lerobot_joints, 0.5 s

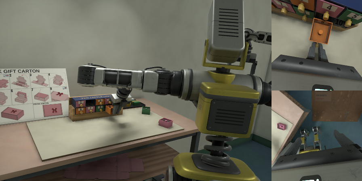R joints 147 46 -116 108 -49 96 -125, 353 -197 342, 0 0 -100, 0 -100 0, 110. L joints 85 96 -100 128 -123 72 -102, 351 441 70, 31 26 -91, 64 -77 0, 12. Torso joints 371. Base. Camera -832 280 490, 97 5 -23, 7 -99 9
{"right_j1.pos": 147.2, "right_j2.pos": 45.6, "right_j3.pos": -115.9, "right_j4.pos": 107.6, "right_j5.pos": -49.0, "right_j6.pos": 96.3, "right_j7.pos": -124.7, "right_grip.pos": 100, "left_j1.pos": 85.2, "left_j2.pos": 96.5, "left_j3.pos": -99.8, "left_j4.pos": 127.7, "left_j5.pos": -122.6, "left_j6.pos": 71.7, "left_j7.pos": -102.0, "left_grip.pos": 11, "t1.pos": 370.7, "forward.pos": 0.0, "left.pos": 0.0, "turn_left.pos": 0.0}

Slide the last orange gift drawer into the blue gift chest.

{"right_j1.pos": 147.2, "right_j2.pos": 45.6, "right_j3.pos": -115.9, "right_j4.pos": 107.6, "right_j5.pos": -49.0, "right_j6.pos": 96.3, "right_j7.pos": -124.7, "right_grip.pos": 100, "left_j1.pos": 85.1, "left_j2.pos": 95.5, "left_j3.pos": -99.4, "left_j4.pos": 126.3, "left_j5.pos": -122.1, "left_j6.pos": 71.3, "left_j7.pos": -103.3, "left_grip.pos": 0, "t1.pos": 370.7, "forward.pos": 0.0, "left.pos": 0.0, "turn_left.pos": 0.0}
